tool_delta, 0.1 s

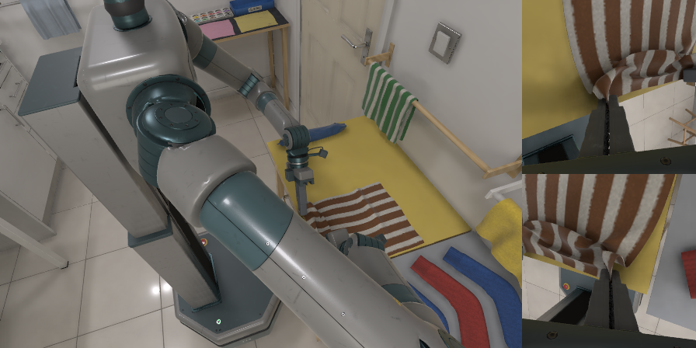R 117 860 356, -21 92 33, 23 38 -90, 2. L 62 860 531, 5 86 -51, 29 -50 -82, 3. Base. Camera 1641, -7 77 63, 100 9 0

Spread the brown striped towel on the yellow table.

R511501500499500500499 L511500499500500500499 B500500500
